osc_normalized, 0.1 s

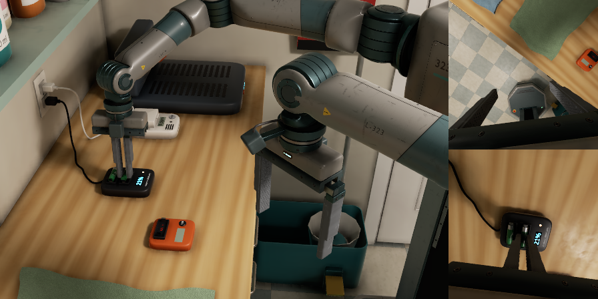R 572 -607 49, 7 7 -100, -71 70 0, 13. L 576 -25 279, 0 0 -100, 0 -100 0, 128. Camera 1067 396 867, -52 -64 -57, -77 64 0

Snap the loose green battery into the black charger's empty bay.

[0.001, 0.003, -0.013, -0.018, 0.022, 0.002, 1.00, 0.000, 0.000, 0.000, 0.000, 0.000, 0.000, -1.00]
